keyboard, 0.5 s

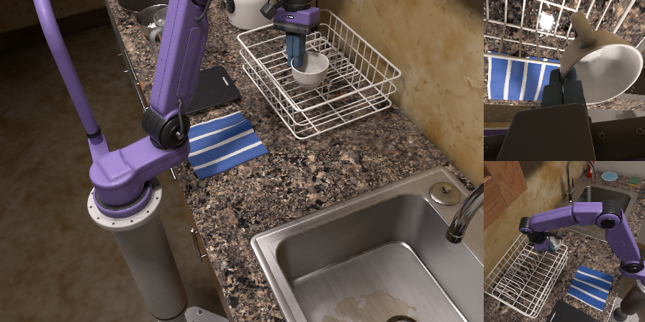R 77 673 934, -3 96 -28, 79 -14 -59, 6. Camera 876, -5 73 68, 100 7 0

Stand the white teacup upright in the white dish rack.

> a27 f32 w105 q1 x5
